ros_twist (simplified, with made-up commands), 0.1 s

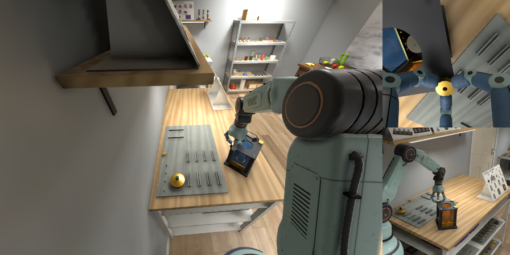R 492 -63 177, -1 -1 -100, -11 99 -1, 20, tips 0 -20 132, 15 8 132, -16 9 132. Base. Head -5 41. Camera 53 204 712, 75 -6 -66, -8 -100 0

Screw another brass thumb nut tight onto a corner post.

twist: {linear: {x: 0.002, y: 0.001, z: 0.003}, angular: {x: -0.02, y: -0.05, z: -2.26}}
gripper: {position: 0.006}
thumb: {thumb_x: 0.000, thumb_y: 0.000, thumb_z: 0.000}
index: {index_x: 0.000, index_y: 0.000, index_z: 0.000}
middle: {middle_x: 0.011, middle_y: -0.002, middle_z: -0.007}
cmd_vel: {linear: {x: 0.000, y: 0.000}, angular: {z: 0.00}}
head: {pan: 0.00, tilt: 0.00}
